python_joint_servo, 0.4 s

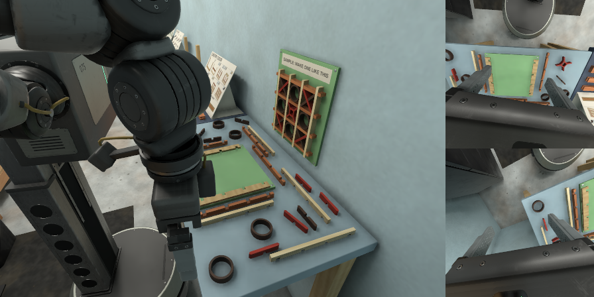R joints -11 124 15 125 -71 27 137, 379 -479 277, 0 0 -100, 0 100 0, 110. L joints 138 -3 -99 124 -51 31 -136, 320 -22 294, 0 0 -100, 0 100 0, 110. Torso joints 719. Base. Camera 406 -701 563, 11 83 -55, 99 -16 -3
right.servo_j([-0.194, 2.160, 0.257, 2.174, -1.232, 0.469, 2.395])
right.gripper.move(0.110)
left.servo_j([2.402, -0.053, -1.732, 2.166, -0.895, 0.549, -2.366])
left.gripper.move(0.110)
torso.move(0.719)
base.move(0.000, 0.000, 0.000)

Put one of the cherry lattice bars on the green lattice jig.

right.servo_j([-0.175, 2.152, 0.250, 2.184, -1.240, 0.468, 2.394])
left.servo_j([2.407, -0.058, -1.724, 2.172, -0.895, 0.550, -2.353])
base.move(0.068, 0.000, 0.001)
